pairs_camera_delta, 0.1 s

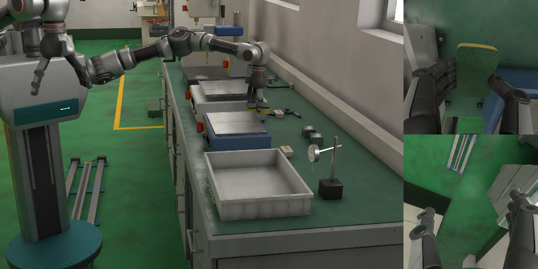R -398 -138 1330, 0 94 35, 80 -21 56, 126, tips 0 -75 145, 23 74 147, 0 74 147, -23 74 147. L 237 -124 2024, 0 93 35, 13 35 -93, 46, tips 0 36 146, 23 -28 147, 0 -28 147, -23 -29 147. Base. Camera 696, 0 -94 -35

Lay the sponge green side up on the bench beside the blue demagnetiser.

R: position x=+0 y=+0 z=+0 | L: position x=+0 y=+39 z=+15 rotation rx=-0.2 ry=+0.1 rz=-0.3 grip=-15 thumb thumb_x=+0 thumb_y=-5 thumb_z=-1 index index_x=+0 index_y=+2 index_z=+0 middle middle_x=+0 middle_y=+4 middle_z=-1 ring ring_x=+0 ring_y=+3 ring_z=-1
